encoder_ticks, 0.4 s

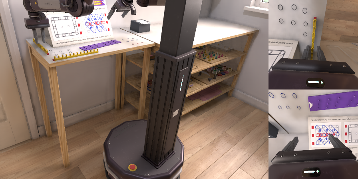R joints -2 34 -52 124 49 -66 12, 439 -124 960, 67 -1 -74, 1 100 0, 110. L joints 25 8 16 64 -43 -89 18, 554 328 850, 0 0 -100, 12 99 0, 26. Torso joints 844. Base. Camera -566 759 1216, 58 -64 -51, -71 -70 7
2024,2430,1458,3464,2603,1300,2180,110,2328,2140,2226,2773,1561,1033,2257,26,844,0,0,2048

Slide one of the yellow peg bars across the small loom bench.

2024,2430,1458,3464,2603,1300,2181,110,2328,2144,2222,2760,1565,1048,2254,26,844,0,0,2048
